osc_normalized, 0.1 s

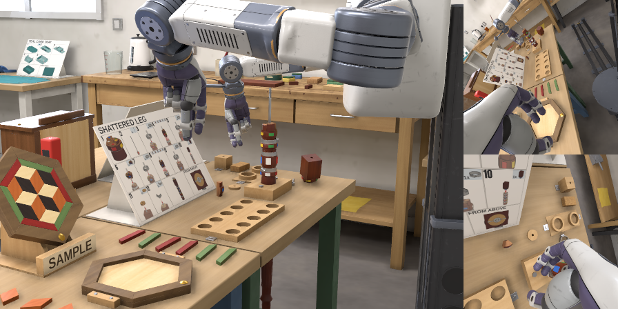R 432 -519 169, -27 38 -88, 16 -89 -43, 31, tips 15 24 125, 24 69 125, 6 70 125, -10 40 66, -22 39 60. L 400 331 370, 0 0 -100, 3 100 0, 31, tips 13 -24 124, 21 -74 125, 4 -67 125, -10 -42 57, -22 -41 51. Base. Camera 181 1407 587, 13 -96 -23, -99 -14 0

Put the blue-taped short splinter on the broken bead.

[0.054, -0.020, -0.063, -0.086, -0.020, -0.174, 0.36, 0.000, 0.000, 0.000, 0.000, 0.000, 0.000, 0.000, 0.000, 0.000, 0.000, 0.000, 0.000, 0.000, 0.000, 0.000, 0.000, 0.000, 0.000, 0.000, 0.000, 0.000, 0.35, 0.000, 0.000, 0.000, 0.000, 0.000, 0.000, 0.000, 0.000, 0.000, 0.000, 0.000, 0.000, 0.000, 0.000, 0.000, 0.000, 0.000, 0.000]
